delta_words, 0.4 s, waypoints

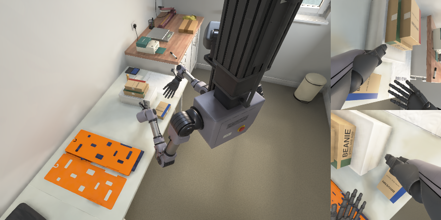R -38 1075 1108, -59 7 -80, -24 94 26, 29, tips 55 104 74, 30 143 97, 5 153 102, -20 145 97, -44 122 85. L -127 1051 982, 66 2 75, 55 -69 -47, 28, tips 56 -104 75, 30 -139 102, 5 -153 102, -20 -145 98, -44 -120 89. Base. Camera 1259, -3 76 65, 100 4 0

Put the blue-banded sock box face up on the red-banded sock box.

R right 0i500500500m500500500r500500500l500501500 L right 9 down 15 near 19 tipnear 4 ccw 16 tipright 20 open 1t499500500i500497496m500500500r500500500l500498497 B500500500
